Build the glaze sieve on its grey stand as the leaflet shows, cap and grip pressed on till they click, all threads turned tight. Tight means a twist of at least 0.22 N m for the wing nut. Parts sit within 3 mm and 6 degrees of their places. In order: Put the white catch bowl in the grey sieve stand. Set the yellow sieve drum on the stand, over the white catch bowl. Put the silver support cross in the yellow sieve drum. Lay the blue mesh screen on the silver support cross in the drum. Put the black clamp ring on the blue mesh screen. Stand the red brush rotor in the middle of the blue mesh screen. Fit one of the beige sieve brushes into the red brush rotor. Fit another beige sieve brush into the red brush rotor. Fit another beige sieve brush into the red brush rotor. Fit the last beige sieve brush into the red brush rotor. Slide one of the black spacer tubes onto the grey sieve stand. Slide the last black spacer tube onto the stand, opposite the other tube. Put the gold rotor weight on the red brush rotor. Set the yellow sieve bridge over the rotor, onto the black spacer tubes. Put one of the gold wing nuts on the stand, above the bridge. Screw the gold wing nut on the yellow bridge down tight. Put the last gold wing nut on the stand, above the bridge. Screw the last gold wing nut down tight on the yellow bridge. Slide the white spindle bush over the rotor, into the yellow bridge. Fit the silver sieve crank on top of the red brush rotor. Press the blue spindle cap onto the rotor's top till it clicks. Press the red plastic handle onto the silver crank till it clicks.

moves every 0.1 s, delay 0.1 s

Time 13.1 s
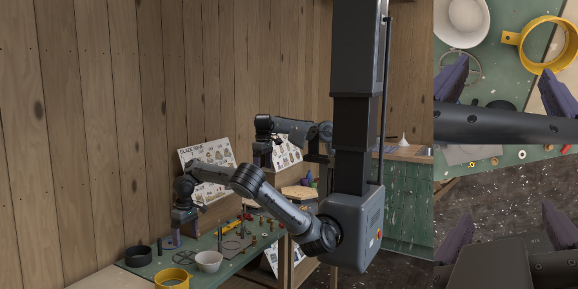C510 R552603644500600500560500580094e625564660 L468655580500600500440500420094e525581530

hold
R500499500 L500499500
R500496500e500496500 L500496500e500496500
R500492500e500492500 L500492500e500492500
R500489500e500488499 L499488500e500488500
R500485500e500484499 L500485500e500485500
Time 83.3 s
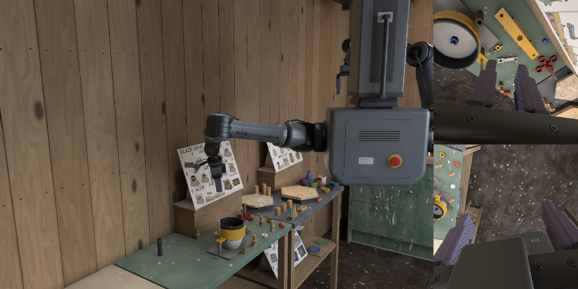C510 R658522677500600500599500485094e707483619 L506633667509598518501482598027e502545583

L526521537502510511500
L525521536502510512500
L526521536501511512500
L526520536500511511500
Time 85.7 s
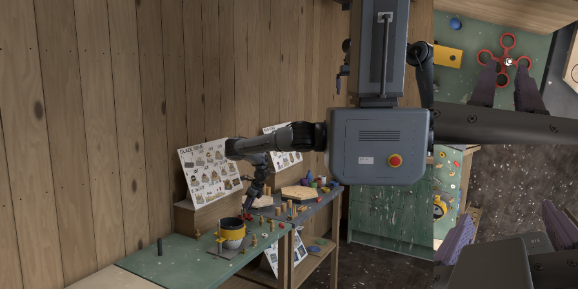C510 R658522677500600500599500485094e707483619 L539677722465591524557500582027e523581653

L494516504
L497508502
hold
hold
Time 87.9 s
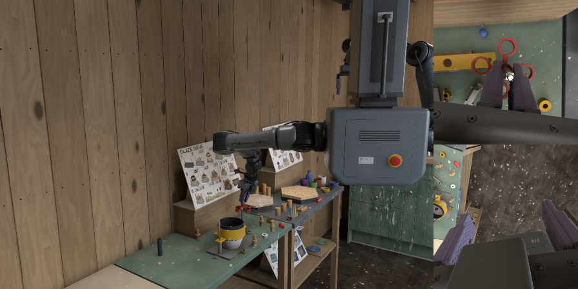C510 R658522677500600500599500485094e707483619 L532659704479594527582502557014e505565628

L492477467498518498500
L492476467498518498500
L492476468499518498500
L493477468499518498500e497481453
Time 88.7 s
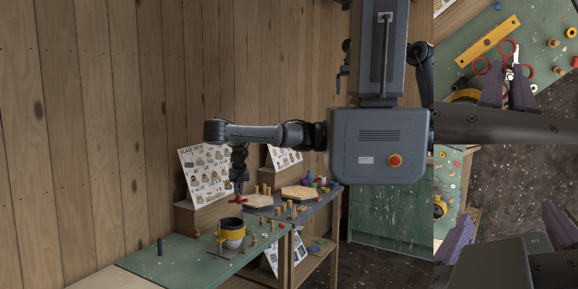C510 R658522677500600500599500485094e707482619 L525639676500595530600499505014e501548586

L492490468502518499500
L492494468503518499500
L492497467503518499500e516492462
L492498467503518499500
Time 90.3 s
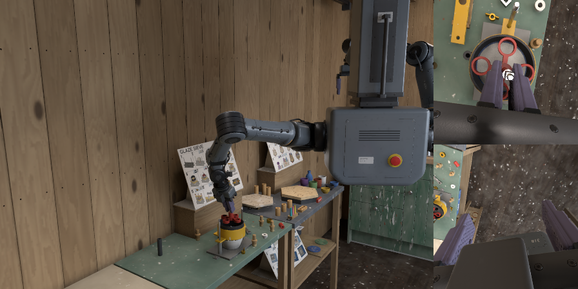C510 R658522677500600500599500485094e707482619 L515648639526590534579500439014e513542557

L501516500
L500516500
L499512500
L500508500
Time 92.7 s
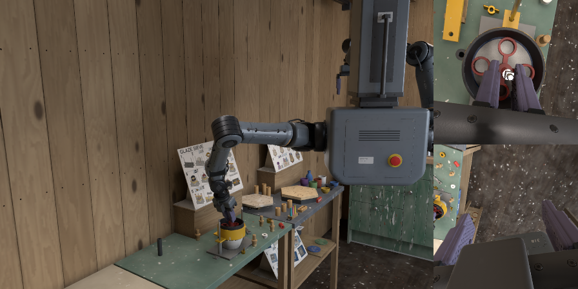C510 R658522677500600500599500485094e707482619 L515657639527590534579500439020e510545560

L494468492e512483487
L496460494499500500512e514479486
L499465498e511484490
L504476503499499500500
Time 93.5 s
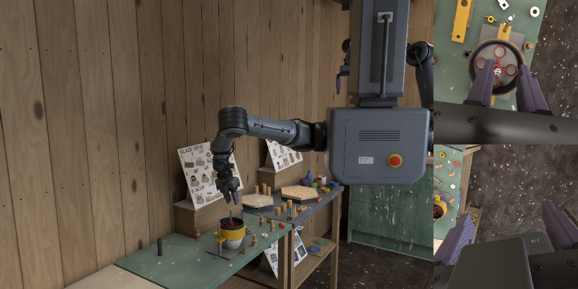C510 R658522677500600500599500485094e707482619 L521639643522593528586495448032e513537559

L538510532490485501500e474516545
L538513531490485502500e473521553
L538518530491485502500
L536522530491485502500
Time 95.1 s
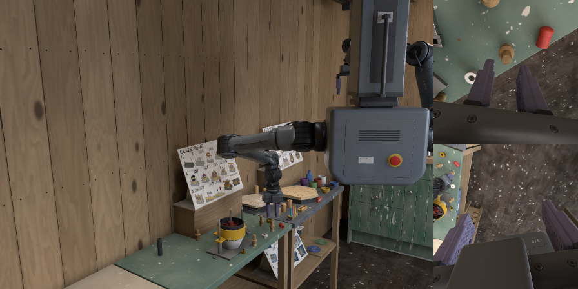C510 R658522677500600500599500485094e707482619 L568673680500600500599500514032e513575642

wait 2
L499500500
hold
L499500500
hold
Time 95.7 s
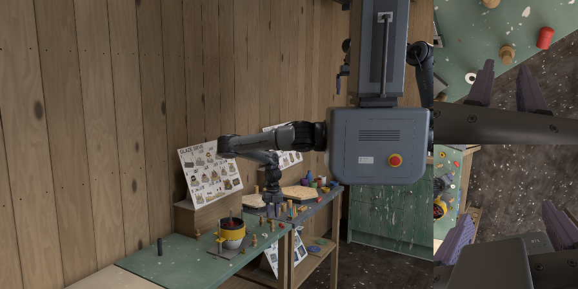C510 R658522677500600500599500485094e707482619 L568673680500600500599500513032e513574642

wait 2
L500509500
L500519501
L501522500
L500520500
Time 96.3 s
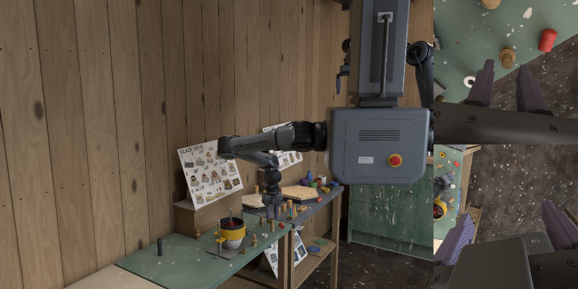C510 R658522677500600500599500485094e707482619 L568678680500600500599500513032e514577643

L500512499
L500504500
hold
L500500500500500500468
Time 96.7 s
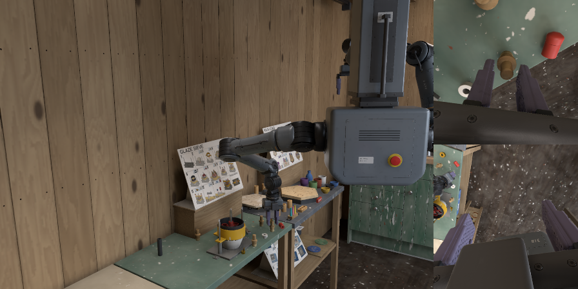C510 R658522677500600500599500485094e707482619 L568683680500600500599500513032e515578643

hold
hold
hold
hold
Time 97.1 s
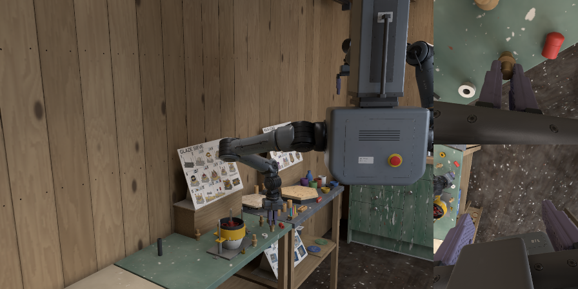C510 R658522677500600500599500485094e707482619 L568683680500600500599500513015e515578643

hold
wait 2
L500490500
L500478500
L499465500
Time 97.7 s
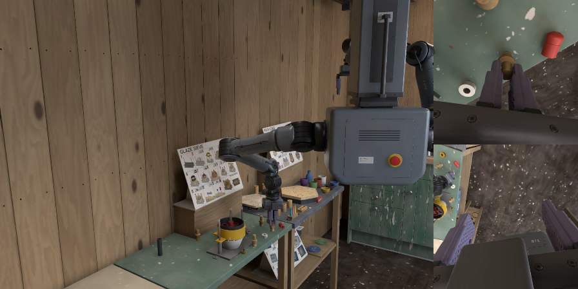C510 R658522677500600500599500485094e707482619 L568680680500600500599500513014e514577642

L497455498500502500500
L488454491500506500500
L479458484499510500500
L471464478499513500500
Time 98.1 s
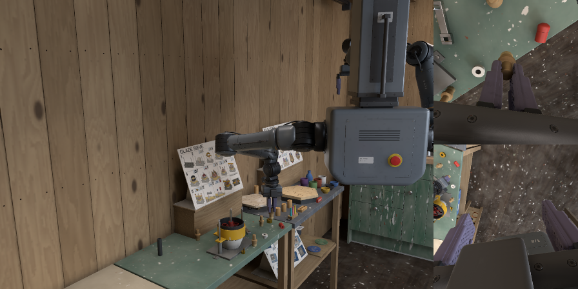C510 R658522677500600500599500485094e707482619 L565661678500600501600500507014e508568634

L467468475499515500500
L466471474499516500500
L465471474500517500500
L465471474500516500500e492482448
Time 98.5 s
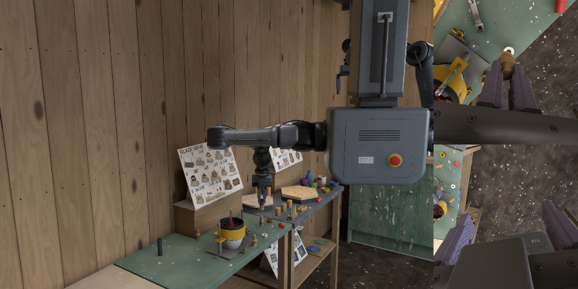C510 R658522677500600500599500485094e707482619 L550646667500600500599500484014e501557614

L465472474500516500500e497481447
L464479473499517500500e501473450
L462488471499518500500e507465455
L463498473500518500500e510463460
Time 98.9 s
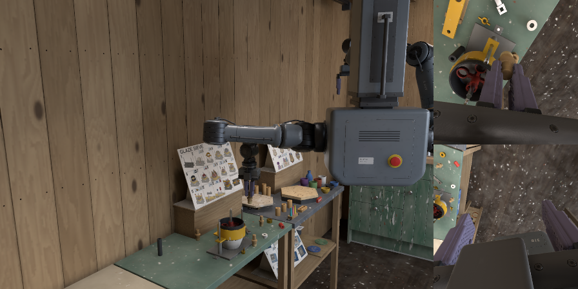C510 R658522677500600500599500485094e707483619 L533636656500600500591500459014e501546591

L466507475500516500500e511469471
L475519482500512500500e506485485
L485529489500507500500e500499496
L493529495
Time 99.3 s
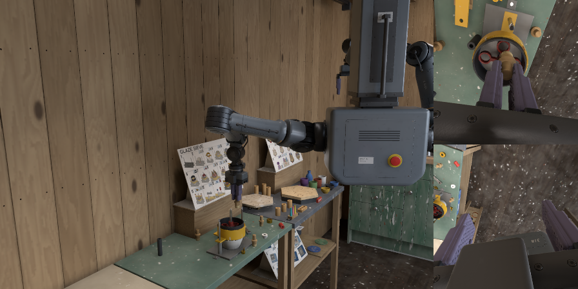C510 R658522677500600500599500485094e707482619 L520641647500600500581499441014e503538584

L498523498500501501500
L500513500
hold
hold
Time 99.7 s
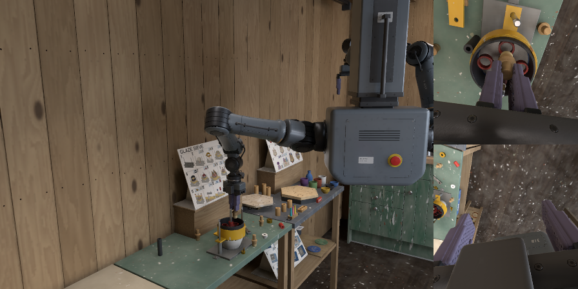C510 R658522677500600500599500485094e707482619 L519650646500600500580500439014e503540587

hold
L500506500
L500512500
L501515500
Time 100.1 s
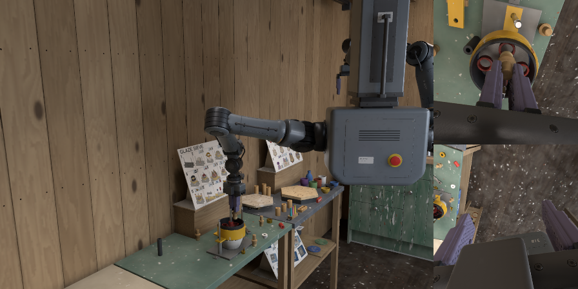C510 R658522677500600500599500485094e707482619 L519652646500600500580500439014e502540588

L500516500501500500500
L500513500
L500508500
hold
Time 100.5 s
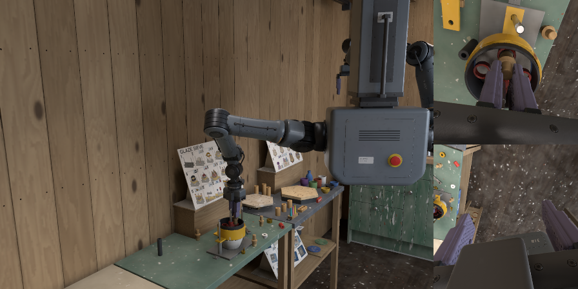C510 R658522677500600500599500485094e707482619 L519658646500600501580501439014e502542590

L500501500
hold
hold
L500506500
L500511500
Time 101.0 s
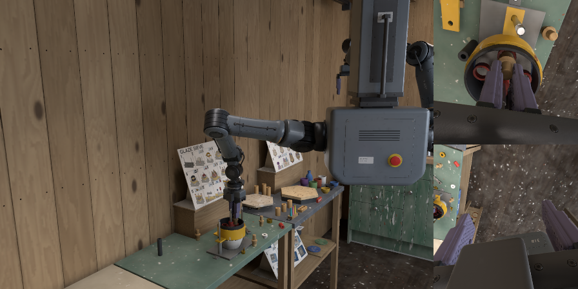C510 R658522677500600500599500485094e707482619 L519659646500600500580501439014e501542591

L500512500
L500509500
L500505500
hold
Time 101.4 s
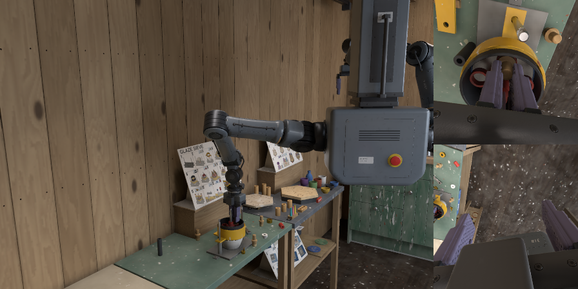C510 R658522677500600500599500485094e707482619 L519663646500600500580500439014e501544593

hold
hold
L500500500500500500511
hold
hold
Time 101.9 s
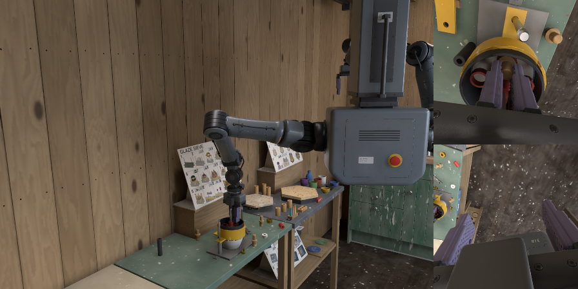C510 R658522677500600500599500485094e707482619 L519663646500600501580501439014e501544593

hold
hold
hold
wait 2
L500491500
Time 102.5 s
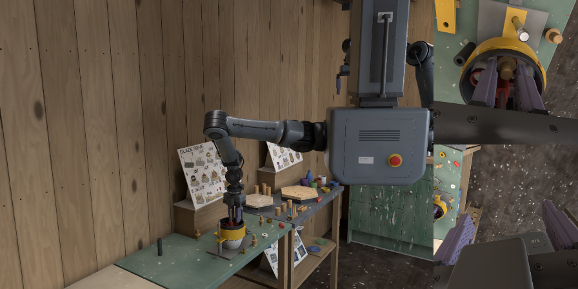C510 R658522677500600500599500485094e707482619 L519663646500600501580501439025e501544593

L500480500e503495489
L500467500e505491483
L501458500e506488479
L500458500
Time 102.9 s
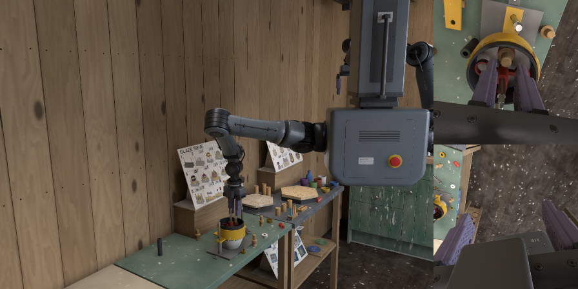C510 R658522677500600500599500485094e707483619 L519649646500600501580501439025e503540586

L502466499499502499506
L507482499499505499500
L512498499500508500500
L518512498500512500500
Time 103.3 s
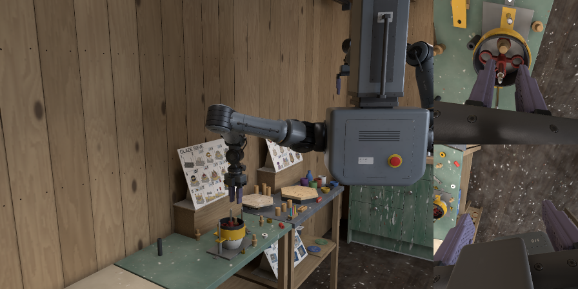C510 R658522677500600500599500485094e707483619 L522641645500600501575500434031e504537583

L523520497500515500500
L525524497500516500500
L525526496500516500500
L524527497500516500500
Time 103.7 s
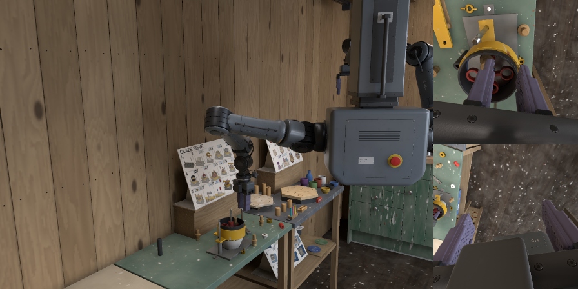C510 R658522677500600500599500485094e707483619 L533651644500600500557500418031e502541590

L522529497500514500500
L518535498500511500500
L513541498500508500500
L509535499500506500500
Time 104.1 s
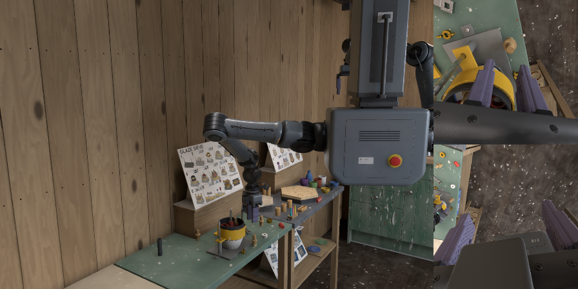C510 R658522677500600500599500485094e707483619 L541667642500600500542500409031e500549602

L505523499500504500500
L502511500
hold
hold
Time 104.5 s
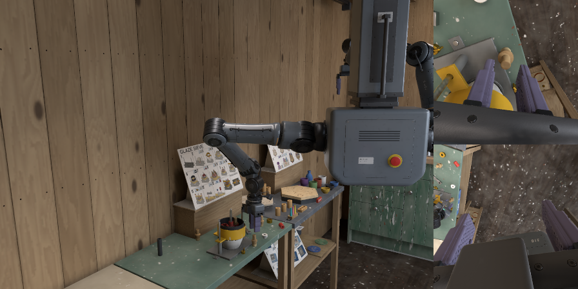C510 R658522677500600500599500485094e707483619 L542673642500600500538500408031e500553606

hold
L500509500
L501519500
L501523499
L500520500
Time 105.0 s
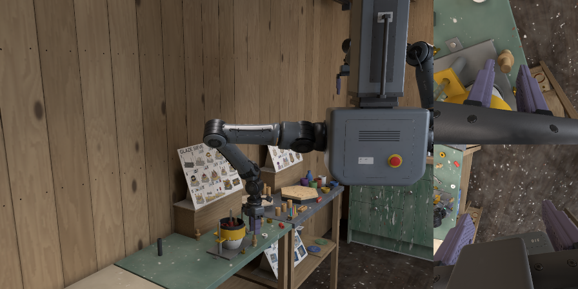C510 R658522677500600500599500485094e707483619 L542678642500600500539500408031e500557609

L500512500
hold
hold
L500500500500500500469
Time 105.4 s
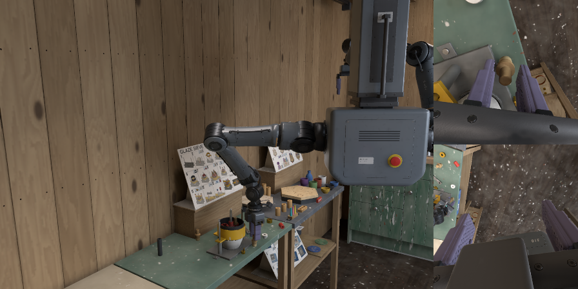C510 R658522677500600500599500485094e707483619 L542683642500600500539500408031e501558611

L500500500
hold
hold
hold
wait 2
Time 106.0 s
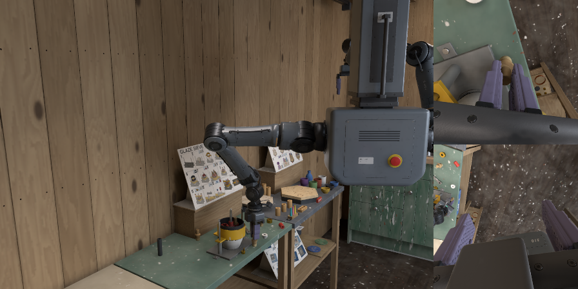C510 R658522677500600500599500485094e707483619 L542683642500600500539500408014e501558611

hold
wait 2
L500490500
L499478500
L496465499500499500500e499479478
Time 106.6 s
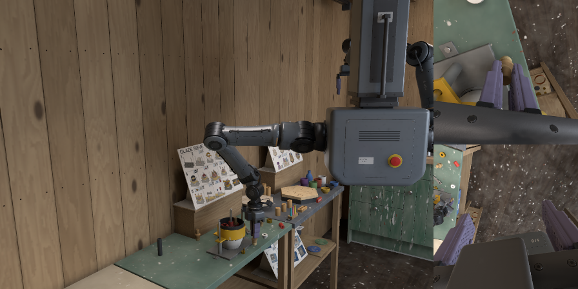C510 R658522677500600500599500485094e707483619 L542678642500600500539500408014e500556609

L494455498500497500500e500476468
L492450497500496500500e503475467
L490449497500495500500
L487452496499494500500
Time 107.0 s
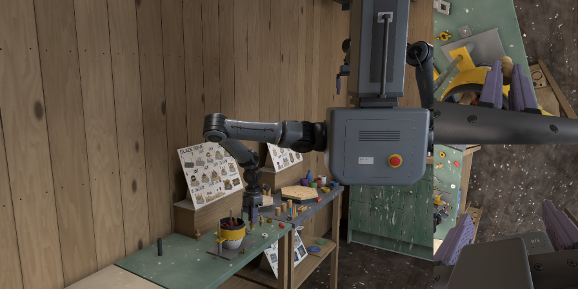C510 R658522677500600500599500485094e707483619 L539657641500600501544501410014e501544594

L482456494499492500500
L475460492500488500500
L467463490500485500500e516480461
L464468489500483499500e517484464
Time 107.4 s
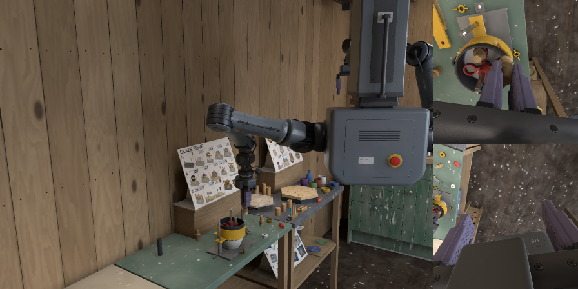C510 R658522677500600500599500485094e707483619 L528638638500600500559500419014e506534577

L464474489500483499500e515488472
L467491490499484500500
L472509492500486501500
L480528494500491501500
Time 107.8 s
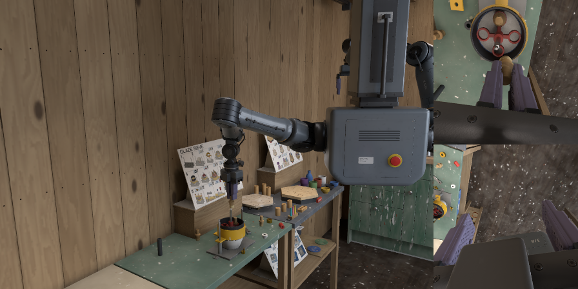C510 R658522677500600500599500485094e707482619 L513634634500600500576500435014e510530569

L487539496500495500500
L494535499500497500500
L497525499e494510508
L499513499e497507503
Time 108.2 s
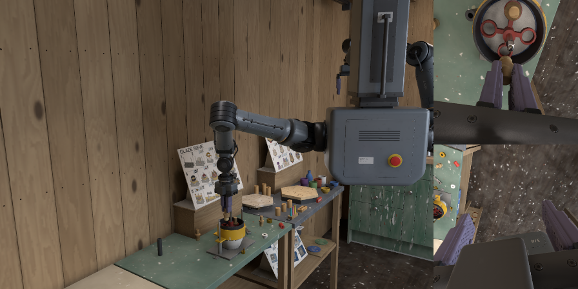C510 R658522677500600500599500485094e707483619 L510649633500600500580500440014e507535574

hold
hold
L500500500
L500501500
L500506500
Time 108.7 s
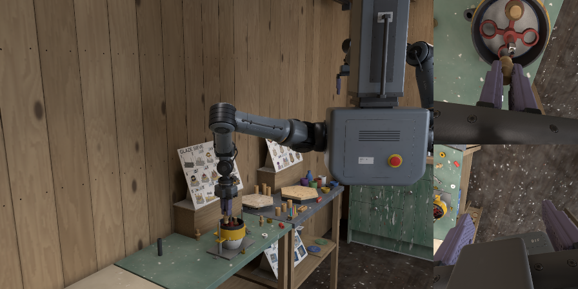C510 R658522677500600500599500485094e707483619 L510650633500600500580500440014e507536574

L500512500
L501515500
L500516500
L500513500
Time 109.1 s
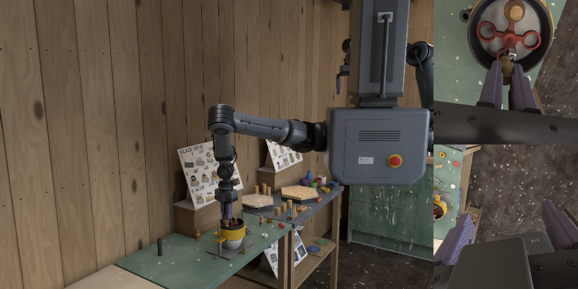C510 R658522677500600500599500485094e707483619 L510656633500600500580500440014e505538577

L500508500
hold
L500501500
hold
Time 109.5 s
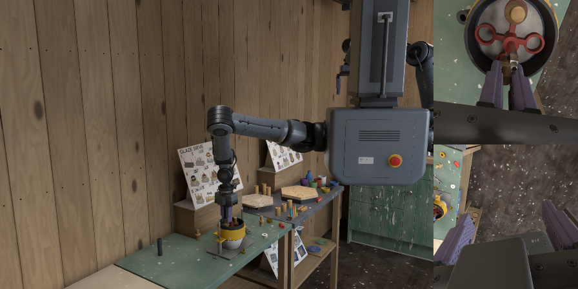C510 R658522677500600500599500485094e707483619 L510658633500600500580500440014e505538579

hold
L500506500
L500512500
L500512500
L500509500
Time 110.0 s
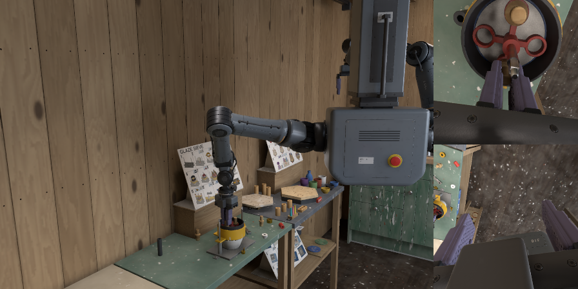C510 R658522677500600500599500485094e707483619 L510662633500600500580500440014e504540581

hold
L500501500
hold
hold
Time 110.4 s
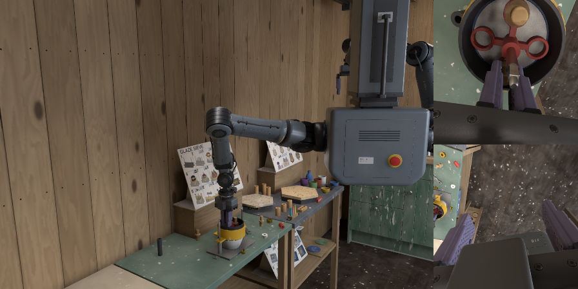C510 R658522677500600500599500485094e707483619 L510663633500600500580500440014e503540581

hold
L500500500500500500511
hold
hold
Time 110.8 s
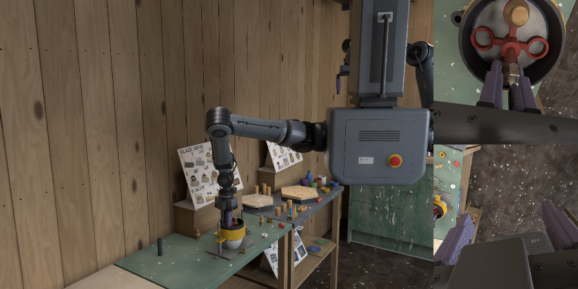C510 R658522677500600500599500485094e707483619 L510663633500600500580500440014e503540581

hold
hold
hold
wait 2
L500490500e502499492
